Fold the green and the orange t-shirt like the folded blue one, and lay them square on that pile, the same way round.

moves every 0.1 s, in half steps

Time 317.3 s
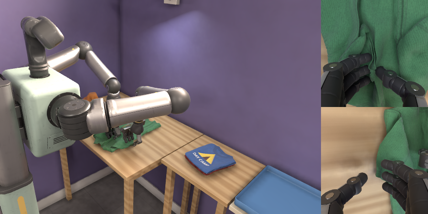C526 R479689526482597517430475567026t500478645i523521647m500521647r477521647e525594453 L451696545497600503570504428007t500510642i523486645m500486645r477486645e404584582

Rt500490500i500510500m500510500r500510500 Li500503500m500503500
Rm500507500r500507500 Lt500497499i500503499m500504499r500503499
Lt500497499i500503499r500503499
Li500503499m500504499
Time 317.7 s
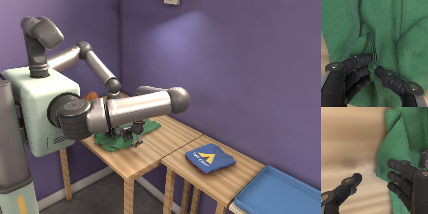C526 R479689526482597517430475567045t500468645i523531647m500531647r477531647e525594453 L451696545497600503570504428005t500509642i523489645m500487645r477489645e404584582

Lt500497499r500502500
L499500498
Lt500497499
Li500502500r500502500
Lm500504499
Lt500497499
Lt500496499m500505499
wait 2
Li500502500r500502500
hold
L497500499
L496500500t500499500i500501500m500504499r500501500
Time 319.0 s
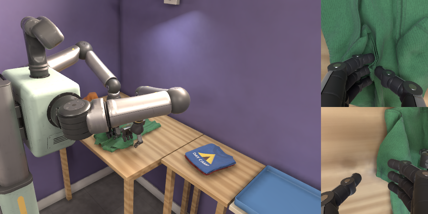C526 R479689526482597517430475567046t500468645i523531647m500531647r477531647e525594453 L451696545497600503570504428004t500508642i523491645m500487646r477491645e404584581

L496502502t500505502i500496501m500500501r500496501
L495502503t500508502i500494501m500498500r500494501
Lt500508502i500494501m500498500r500494501
L493502504t500510502i500491501m500495501r500491501
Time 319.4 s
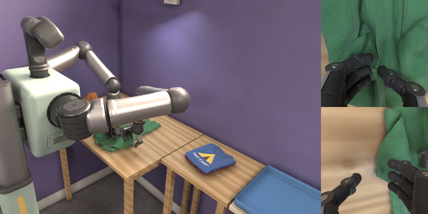C526 R479689526482597517430475567046t500468645i523531647m500531647r477531647e525594453 L451696545498600503570504428011t500515644i523487646m500486646r477488646e404584582

Li500493501
L494502505t500510501i500490501m500492501r500490501
L494502505t500507501i500493501m500494501
Lt500510501i500491501m500491501r500490501
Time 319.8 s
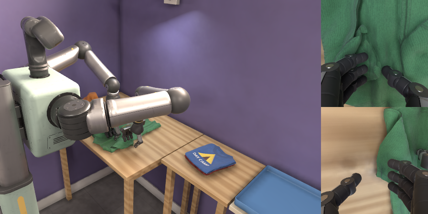C526 R479689526482597517430475567046t500468645i523531647m500531647r477531647e525594453 L450696546498600503570504428024t500522645i523479646m500480647r477479646e403584582

L495502503
L495502503t500509500i500491500m500491500r500491500
L495502503t500508500m500493500r500493500
Lt500509500i500492500m500492500r500492500
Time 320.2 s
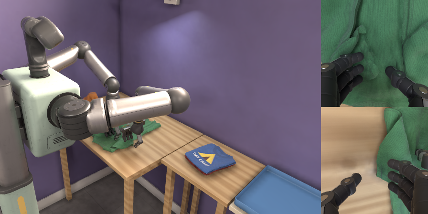C526 R479689526482597517430475567046t500468645i523531647m500531647r477531647e525594453 L449696547498600503570504428038t500529645i523472646m500473647r477472646e402584583

hold
Lt500501500i500498500m500499500r500498500
Lt500493499i500504500m500505500r500504500
Lt500487497i500508499m500508499r500507499
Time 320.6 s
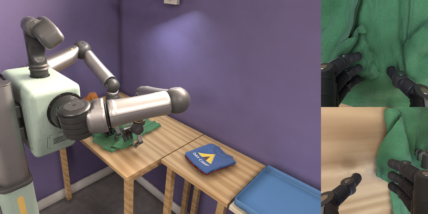C526 R479689526482597517430475567046t500468645i523531647m500531647r477531647e525594453 L449696547498600503570504428039t500529644i523471646m500472647r477470646e402584583

Lt500487497r500507499
L497496499t500491498m500505499
L497490499t500496500i500503500m500503500r500504500
L497484499t500500501r500502500
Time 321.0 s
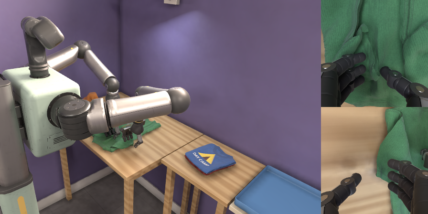C526 R479689526482597517430475567046t500468645i523531647m500531647r477531647e525594453 L449695547498600503570504428024t500519642i523477646m500478646r477476645e402584583

L499482498t500502502r500501501
L499484498t500506502i500499501m500498501r500499501
L498488501t500509502i500496501m500495501r500496501
hold
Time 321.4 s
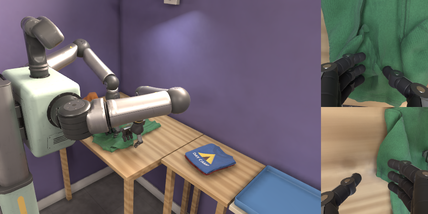C526 R479689526482597517430475567046t500468645i523531647m500531647r477531647e525594453 L449692547498600503570504428031t500525645i523476647m500476647r477475646e401582583

Li500497500
Li500498500m500498500
hold
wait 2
R497504499496500496500 L499494498499500498500
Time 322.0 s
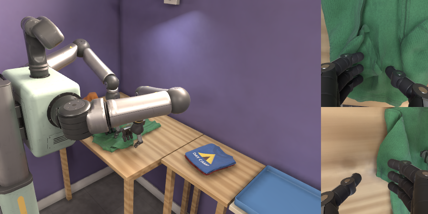C526 R480689526483597517430476567046t500468645i523531647m500531647r477531647e525594453 L449692547498600503570504428038t500528645i523473647m500473647r477473647e401582583

R497508499491500491500 L497488499496500497500
R496514500486500485500 L496482502496500496500
R495518498483500479500 L496476502495500494500
R495520498480500479500 L496472502493500495500
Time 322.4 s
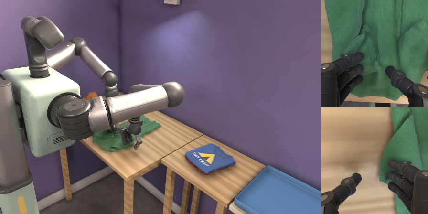C526 R479693525494600506428492569046t500468645i523531647m500531647r477531647e521593463 L449688547501600499570499428038t500528645i523473647m500473647r477473647e396580585

R497520499481500480500e456492573 L496470504493500495500t500499500i500501500m500501500r500501500
R496516497485500483500 L497472504495500494500
R500510496489500487500 L497474504496500496500
R503506492 L499474507496496497500
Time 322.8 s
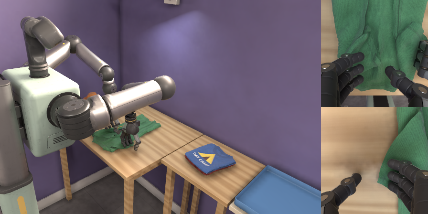C526 R479696525505600496428506569046t500468645i523531646m500531647r477531646e513591475 L448682549505600495570493429036t500528645i523474647m500474647r477474647e389578587

R507506487 L502476513497492499500e481488503
R513506482 L504478522497486499500e479488504
R516506479 L504478531497480499500
R518506478i500499500 L506478539496472500500
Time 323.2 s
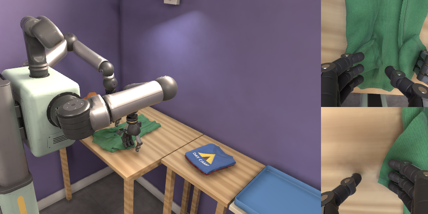C526 R481696523504600496428506569046t500468645i523532646m500532647r477531646e515591473 L449677554506600494578491438036t500528645i523474647m500474647r477474646e384576588

R516506479m500499500 L507478546496468500500t500499500
R513506482 L511476553496464502500i500501500m500501500r500501500
R509506487 L512476555496462502500
R506500490i500499501 L511478557495458503500
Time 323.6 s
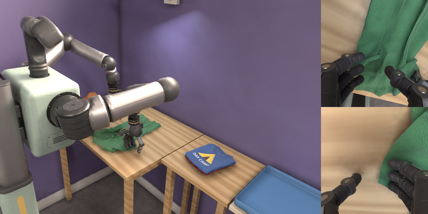C526 R484696520505600496428506569046t500468645i523531646m500531646r477531646e517591470 L451672566508599492592490463035t500527645i523475647m500475647r477475646e378576589

R502494495 L511480557495458503500
R497488499 L510480555496460502500
R495484503i500499500 L510480555496460502500
R491488504502500504500 L509482549496462502500
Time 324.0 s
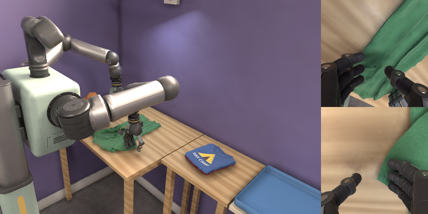C526 R483693521505600496428506569045t500468645i523531647m500531646r477531646e517590470 L454668579509599490599491493035t500527645i523475647m500475647r477475646e376577590

R488492508505500506500 L509484545498466501500
R486496512509500509500 L508488538498472501500t500499500i500501500m500501500r500501500
R483498515512500510500 L506490530499476503500e509494496
R486498512510500511500i500501500 L504492522499484503500
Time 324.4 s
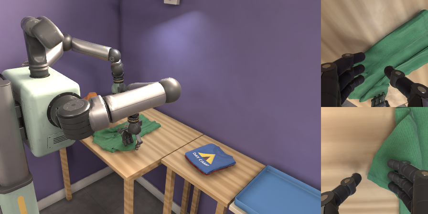C526 R480693524498600502428497569045t500468645i523530647m500531646r477531646e518591468 L455666587509599490599492513033t500526645i523475647m500475647r477476646e376576590

R490498507508500507500 L504492512500490500500
R495498503504500504500 L500496504
hold
hold
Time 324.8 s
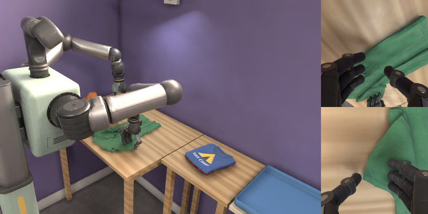C526 R479693525495600505428493569045t500468645i523531647m500531646r477531646e519592466 L455666589510599490598492516033t500526645i523476647m500476647r477476646e376576589

hold
hold
R500500496500504500500t500501500i500499500m500499500r500499500
R498504496500510500500t500503500i500498500
R498508496503516501500t500501500
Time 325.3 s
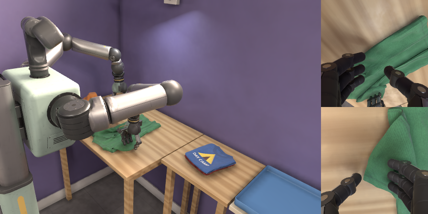C526 R479693525495600505430493571044t500468645i523531647m500530646r477531646e520593466 L455666589510599490598492516033t500526645i523476647m500476647r477476646e376576589

R496510496503520501500t500501500r500499500
R497510495501522502500t500505499i500497499m500497500r500497500
R497510495501522502500t500503500i500496500
R498508496503516501500t500501500i500499500m500499500r500499500e500504500
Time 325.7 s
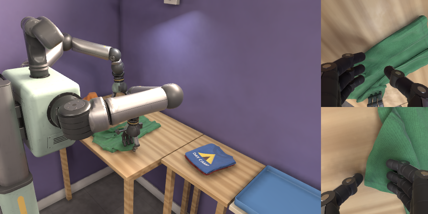C526 R479696524495600507443492581039t500471644i523528646m500528646r477529646e521596465 L455666589510599490598492516033t500526645i523476647m500476647r477476646e376576589

R496506497502510499500t500504500i500497500m500498500r500498500e499502503
R496506497500506500500t500501501i500499500r500498500
Rt500503500i500498500m500498500
Rt500507498i500496499m500496499r500496499
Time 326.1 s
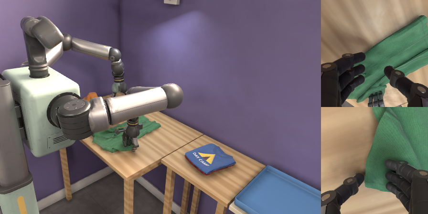C526 R479696524496600507447492584036t500473644i523526647m500526646r477527646e520595465 L455666589510599490598492516033t500526645i523476647m500476647r477476646e376576589

Rt500511497i500493498m500494499r500494499
Rt500511497
Rt500509498i500495499m500495499r500495499
R497502499t500506499i500496500m500496499r500496499
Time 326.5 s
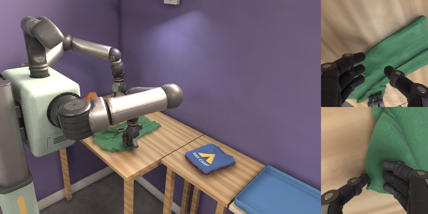C526 R478697524495600507447492584021t500483642i523520645m500521645r477521645e520596465 L455666589510599490598492516033t500526645i523476647m500476647r477476646e376576589

Rt500505500i500496500m500496500r500496500
R496500502t500504500i500496500m500496500r500496500
R497500504t500504500i500496500m500496500r500496500
R497502504i500496500m500496500r500496500
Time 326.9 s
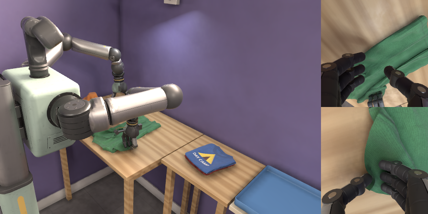C526 R478697525495600507447491584011t500487641i523516645m500517645r477517645e520596466 L455666589510599490598492516033t500526645i523476647m500476647r477476646e376576589

R496502504t500504500i500496500m500496500r500497500
R496502504t500503499i500497500r500497500
R496502504t500504499i500497500m500497500r500497500
R496502504i500498500
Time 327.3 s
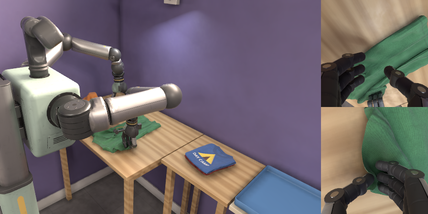C526 R477697526495600507447491584003t500491641i523510644m500512644r477512644e519596467 L455666589510599490598492516033t500526645i523476647m500476647r477476646e376576589

R496502504m500499500r500499500
Rt500503500i500499501m500499501r500499501
R496502502
R496502502
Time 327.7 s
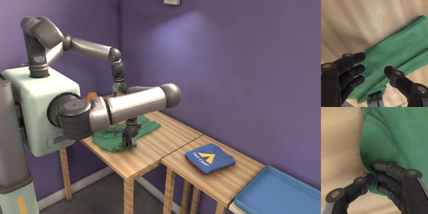C526 R476697527495600507447491584001t500492641i523508644m500510645r477509644e519596468 L455666589510599490598492516033t500526645i523476647m500476647r477476646e376576589

Rt500504499i500499500m500498500r500499500
Rt500505499m500497500r500499500
hold
Ri500499500r500499500
Rt500505498m500496499
Ri500498500r500499500
hold
Rr500499500
Rt500506498
Rr500499500
hold
Rm500495499r500499500
hold
R497500499r500499500
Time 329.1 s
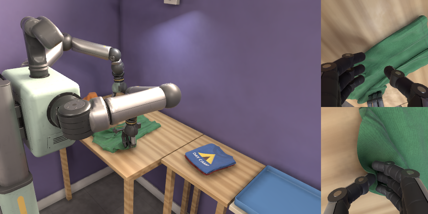C526 R476697528495600507447491584000t500493643i523505644m500511645r477507645e519596468 L455666589510599490598492516033t500526645i523476647m500476647r477476646e376576589

R497494499500498500500i500499500
R498486501m500494499r500499500
R496478500500496500500t500506497
R493474499500494500500i500499500r500499500
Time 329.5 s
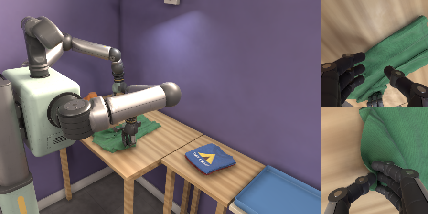C526 R475694528495600507446491583000t500494642i523504644m500511646r477506645e519595468 L456666589510599490598492516033t500526645i523476647m500476647r477476646e376576589

R494472501500494500500m500493498
R495472503501494497500r500499500
R492476502499494498500
R490478503500492500500r500499500
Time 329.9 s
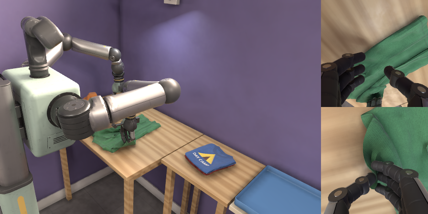C526 R474689529495600507442492581000t500494642i523504644m500511647r477505645e518591469 L455666589510599490598492516033t500526645i523476647m500476647r477476646e376576589

R487480506500490500500
R484482508500486500500e487482515
R483482511499484498500
R479482513499484498500
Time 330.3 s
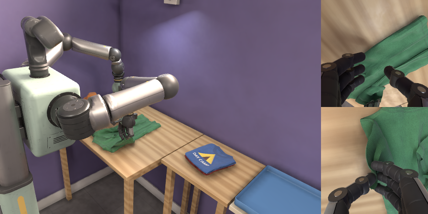C526 R471685531495600506434492575000t500494642i523504644m500511647r477505645e515588471 L455666589510599490598492516033t500526645i523476647m500476647r477476646e376576590

R478484513499482498500
R478486513499480498500
R478488513499480498500
R478490513499482498500t500506498
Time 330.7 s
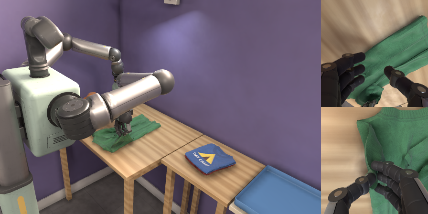C526 R466682534496600505424494564000t500494642i523504644m500511647r477505645e511585476 L455666589510599490598492516033t500526645i523476647m500476647r477476646e376576590

R479494513499482498500
R479498513499482498500
R479502511499484498500t500506497i500499500m500492497r500499500
R479504511499482498500
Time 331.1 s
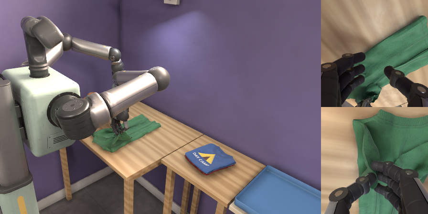C526 R461681537496600503416495554000t500494643i523504644m500511647r477505645e507584481 L455666589510599490598492516033t500526645i523476647m500476647r477476646e376576589

R479508513499482498500t500506497
R479510513501482497500i500499500
R480510510501482497500
R480510510499482498500
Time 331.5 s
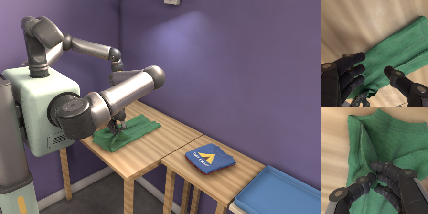C526 R457684540498600502409497542000t500494643i523503644m500511647r477504645e502585486 L455666589510599490598492516033t500526645i523476647m500476647r477476646e376576589

R480512510499484498500t500507497i500499500
R482512509499486498500
R486512507499488498500m500491497
R487514506499488498500r500499500
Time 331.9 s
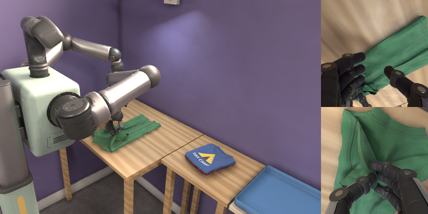C526 R453687543499600501405499532000t500495643i523502644m500512647r477504645e498586491 L455666589510599490598492516033t500526645i523476647m500476647r477476646e376576589

R488514504499490498500
R488516504500490500500
R490516503500492500500e486504512
R492516502499492498500
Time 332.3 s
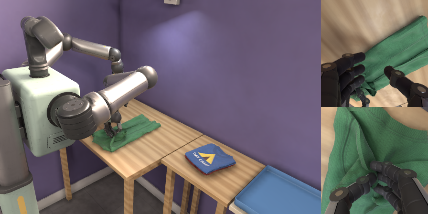C526 R451691544499600500403499524000t500495643i523502644m500512647r477503645e494588493 L455666589510599490598492516033t500526645i523476647m500476647r477476646e376576589

R493512504501494497500
R494510501502496499500
R496508500500496500500
hold
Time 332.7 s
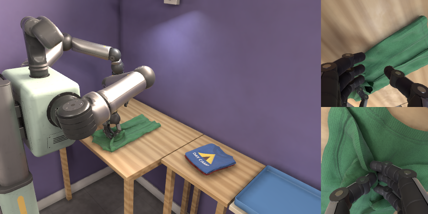C526 R449693545500600500402500521000t500495643i523502644m500512647r477503644e492589495 L455666589510599490598492516033t500526645i523476647m500476647r477476646e376576589

hold
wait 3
R503498496
hold
hold
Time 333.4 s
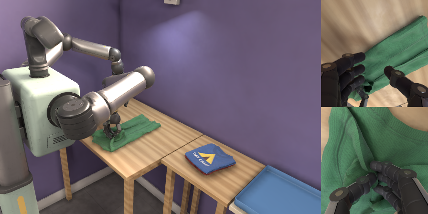C526 R450693545500600500402500520000t500495643i523502644m500512647r477503644e492589495 L455666589510599490598492516033t500526645i523476647m500476647r477476646e376576589

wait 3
R497498499
R496498502
R496500504
R494500505
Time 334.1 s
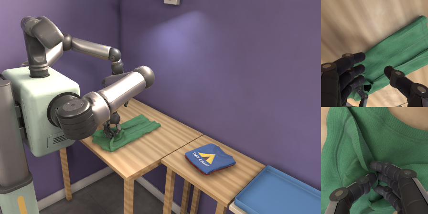C526 R449693546500600500402500520000t500495643i523502644m500512647r477503644e491589496 L455666589510599490598492516033t500526645i523476647m500476647r477476646e376576589

R492500506
R490500507
R493500508
R495500507
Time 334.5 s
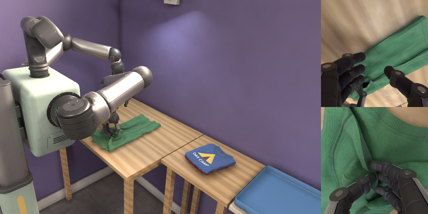C526 R447694548500600500402500520000t500495643i523502644m500512647r477503644e489590497 L455666589510599490598492516033t500526645i523476647m500476647r477476646e376576589

R493500504t500503499i500502501m500492498r500502501
R492498502t500498501i500505502m500496499r500505502
R492498502t500491502i500511502m500501499r500510502
R494498501t500494502i500506502m500498499r500505501
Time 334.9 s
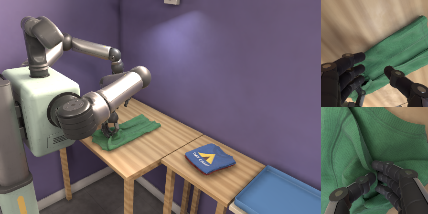C526 R446694549500600500402500520001t500493644i523506645m500511647r477507646e488590498 L455666589510599490598492516033t500526645i523476647m500476647r477476646e376576589

R493498499t500491502i500507501m500502499r500506501
R493498499t500496501i500502501m500501500r500502500
R493498499t500494500i500505500m500504500r500505500
R493498499t500499500i500502500m500501500r500501500
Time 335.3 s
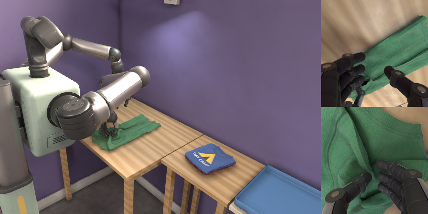C526 R444694550500600500402500520009t500486645i523512647m500512646r477512646e487590499 L455666589510599490598492516033t500526645i523476647m500476647r477476646e376576589

R493500499t500496500i500505500m500504500r500504500
R493498499t500499500i500502500m500502500r500501500
R493492499t500495500i500505500m500505500r500505500
R493484499t500499500i500501500m500501500r500501500
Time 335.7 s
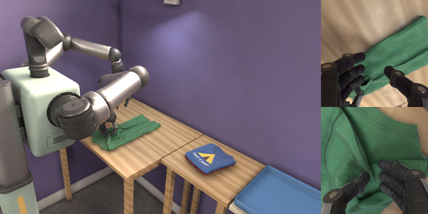C526 R443693550500600500402500520015t500483645i523516647m500516646r477515646e486590499 L455666589510599490598492516033t500526645i523476647m500476647r477476646e376576589

R492476497t500496500i500504500m500504500r500504500
R492470497t500499500i500501500m500501500r500501500
R496468497t500495500i500504500m500505500r500505500
R499468498t500494500i500506500m500506500r500506500
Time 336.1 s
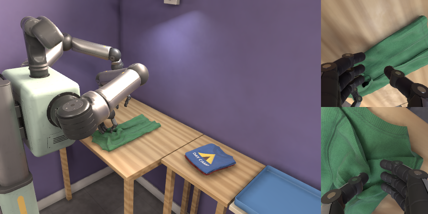C526 R442688550500600500402500520021t500480645i523519647m500519647r477518647e485587499 L455666589510599490598492516033t500526645i523476647m500476647r477476646e376576589

R507470501500498500500
R516472501501492502500
R529472504503486501500
R540472504503482501500
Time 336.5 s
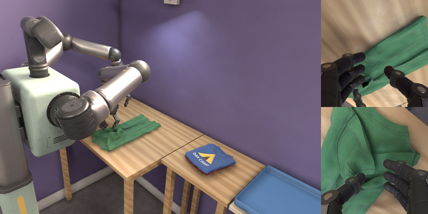C526 R445681551500600501401499515031t500475645i523524647m500524647r477524647e488583497 L455666589510599490598492516033t500526645i523476647m500476647r477476646e376576589

R551470508503476501500
R559470511504472500500e521472476
R566472512505468502500e522472473
R571472512504466503500
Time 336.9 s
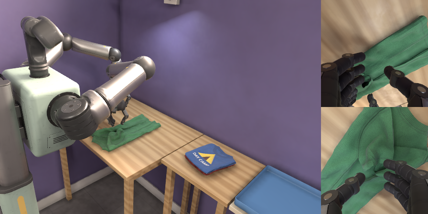C526 R457676554498600503400498494032t500475645i523524647m500524647r477524647e493577491 L455666589510599490598492516033t500526645i523476647m500476647r477476646e376576589

R573472512505464502500
R571474512505464502500
R568478511504468500500
R564478511504470500500
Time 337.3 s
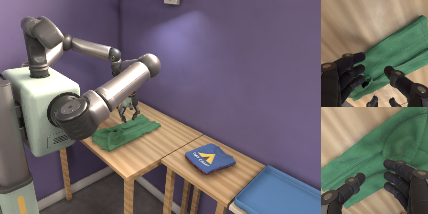C526 R472670557495600506405497468032t500475645i523524647m500524647r477524647e497573486 L455666589510599490598492516033t500526645i523476647m500476647r477476646e376576589

R555482508503474501500
R548484507503478501500
R531490504503484501500
R519494502502490499500
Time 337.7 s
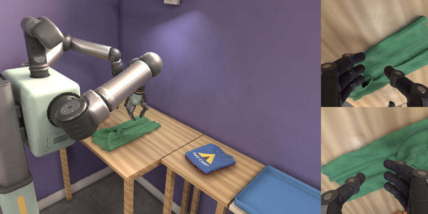C526 R482667560493599507412497453032t500475645i523524647m500524647r477524647e499571483 L455666589510599490598492516033t500526645i523476647m500476647r477476646e376576589

R511496499
hold
hold
hold
hold
